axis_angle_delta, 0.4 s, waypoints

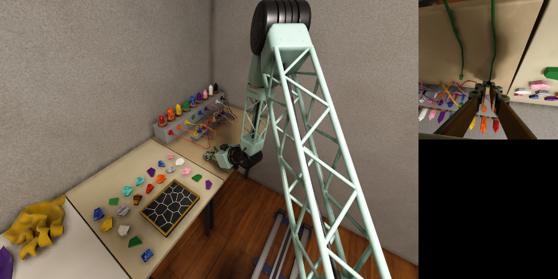R 796 187 45, 64 52 -57, -64 77 -1, 11. Base. Head -2 40. Camera 65 207 774, 77 -3 -64, -4 -100 0

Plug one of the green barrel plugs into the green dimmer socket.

position: 2.0 -1.1 8.0; rotation: -0.34 -0.64 0.70 17.5; gripper: 0.0
base: 0.0 0.0 0.0
head: 0.7 0.2
